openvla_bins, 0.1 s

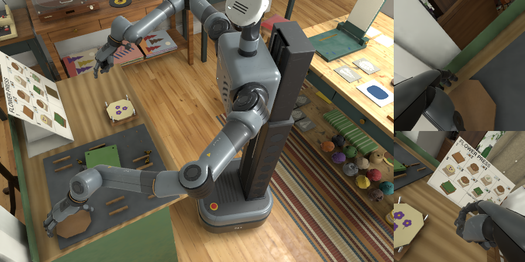R -408 -278 1359, -1 63 78, -92 31 -26, 0, tips 35 77 94, 30 110 120, 6 40 65, -13 37 60. L -446 312 1043, 2 66 75, 91 -32 26, 96, tips 17 26 116, 30 -119 116, 6 -120 117, -19 -119 114. Base. Camera 1046, 0 -62 -78

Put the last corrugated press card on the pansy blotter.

128 128 128 128 128 128 0 128 128 128 128 128 128 128 128 128 128 128 128 128 130 130 128 128 128 255 128 128 128 128 128 128 128 128 128 128 128 128 128 128 128
